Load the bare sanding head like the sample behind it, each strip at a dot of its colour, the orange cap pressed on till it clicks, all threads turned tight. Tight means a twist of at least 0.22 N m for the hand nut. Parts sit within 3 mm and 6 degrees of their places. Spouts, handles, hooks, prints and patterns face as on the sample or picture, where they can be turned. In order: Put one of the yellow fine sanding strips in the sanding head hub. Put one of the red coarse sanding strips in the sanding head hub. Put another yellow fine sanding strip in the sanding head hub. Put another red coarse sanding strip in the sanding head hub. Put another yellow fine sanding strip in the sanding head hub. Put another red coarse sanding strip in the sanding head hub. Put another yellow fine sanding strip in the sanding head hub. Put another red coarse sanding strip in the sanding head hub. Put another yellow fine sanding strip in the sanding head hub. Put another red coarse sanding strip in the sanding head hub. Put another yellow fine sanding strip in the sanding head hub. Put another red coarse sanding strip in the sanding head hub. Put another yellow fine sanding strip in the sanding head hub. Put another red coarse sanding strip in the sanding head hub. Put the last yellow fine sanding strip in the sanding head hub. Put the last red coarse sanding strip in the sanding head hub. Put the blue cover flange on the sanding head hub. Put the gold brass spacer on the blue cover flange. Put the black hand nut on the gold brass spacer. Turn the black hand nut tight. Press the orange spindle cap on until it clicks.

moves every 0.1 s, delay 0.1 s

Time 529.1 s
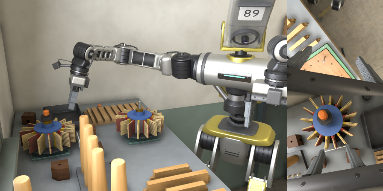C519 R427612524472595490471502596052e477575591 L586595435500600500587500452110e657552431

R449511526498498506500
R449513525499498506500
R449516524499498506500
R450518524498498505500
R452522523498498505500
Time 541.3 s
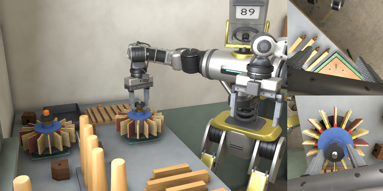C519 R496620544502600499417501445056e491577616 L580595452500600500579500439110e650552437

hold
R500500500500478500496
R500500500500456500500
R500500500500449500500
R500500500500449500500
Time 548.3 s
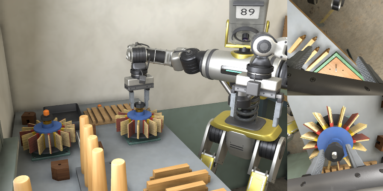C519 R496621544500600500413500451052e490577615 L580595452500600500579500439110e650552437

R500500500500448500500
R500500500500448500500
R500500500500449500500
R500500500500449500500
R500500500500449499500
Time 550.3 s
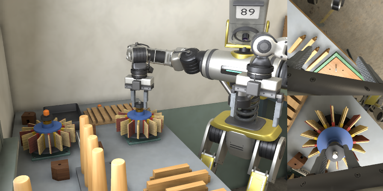C519 R496621544500600500595500470040e490578615 L580595452500600500579500439110e650552437

R500500500500541500500
R500500500500550500500
R500500500500552500500
R500500500500551500500
R500500500500551500500
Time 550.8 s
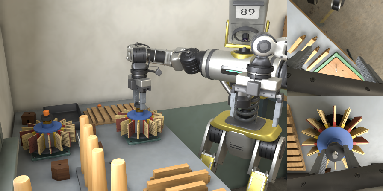C519 R496621544500600500544500410040e490577615 L580595452500600500579500439110e650552437

R500500500500552500500
R500500500500552500500
R500500500500551500500
R500500500500551500500
R500500499500551500500
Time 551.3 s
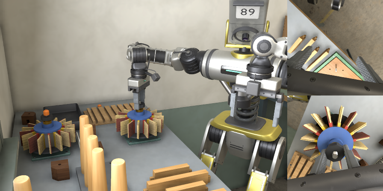C519 R496621544500600500450500413040e490577615 L580595452500600500579500439110e650552437

R500500499501551500500
R500500499501552500500
R500500499501552500500
R500500499501551500500
R499500499500551500500
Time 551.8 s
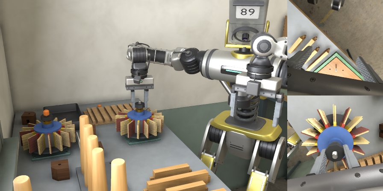C519 R496621544500600500400500494040e490577616 L580595452500600500579500439110e650552437

R499500499500551500500
R499500499501552500500
R499500499500552500500
R499500499500551500500
R499500499500551500500
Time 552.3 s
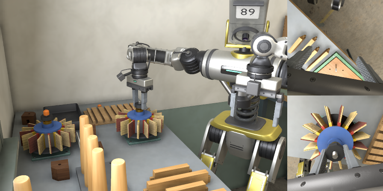C519 R496621544500600500439500579040e491577616 L580595452500600500579500439110e650552437

R499500499500552500500
R499500499500552500500
R499500500500551500500
R499500500500551500500
R499500500500552500500
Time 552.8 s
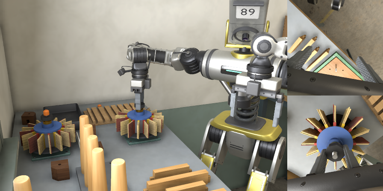C519 R496621544500600500532500595040e490577615 L580595452500600500579500439110e650552437

R499500500500552500500
R499500500500548500500
R499500500500529500500
R499500500500510500500
hold
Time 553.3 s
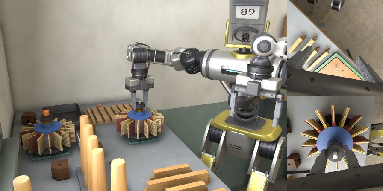C519 R496621544500600500588500548040e490577615 L580595452500600500579500439110e650552437

hold
R499500500500500500512
hold
hold
hold
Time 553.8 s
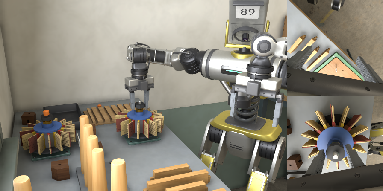C519 R496621544500600500589500547052e490577615 L580595452500600500579500439110e650552437

R500500501500496500500
R500500501500478500500
R500500500500459500500
R500500499500450500500
R500500500500448500500
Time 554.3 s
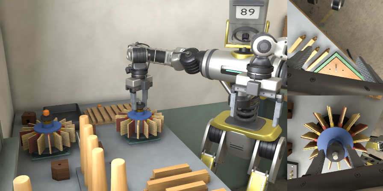C519 R496621544500600500561500579052e490577615 L580595452500600500579500439110e650552437

R500500500500448500500
R501500500500449500500
R500500500500449500500
R500500500500449500500
R500500500500449500500
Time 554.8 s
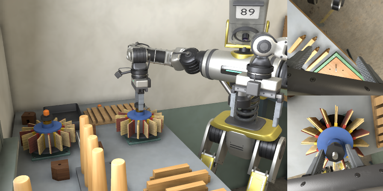C519 R496621544500600500468500595052e490577615 L580595452500600500579500439110e650552437

R500500500500448500500
R500500500500448500500
R500500500500449500500
R500500500500449500500
R500500500500449500500
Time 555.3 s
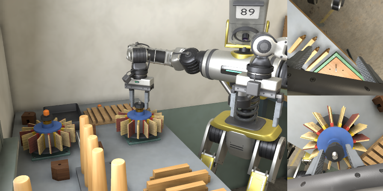C519 R496621544500600500404500526052e490577615 L580595452500600500579500439110e650552437

R500500500500449500500
R500500500500448500500
R500500500500448500500
R500500500500449500500
R500500500500449500500
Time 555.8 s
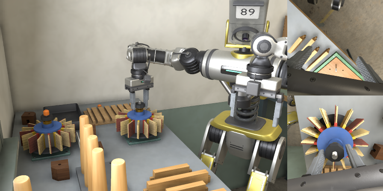C519 R496621544500600500425500434052e490577615 L580595452500600500579500439110e650552437

R500500500500449500500
R500500500500449500500
R500500500500449500500
R500500500501448500500
R500500500501452500500
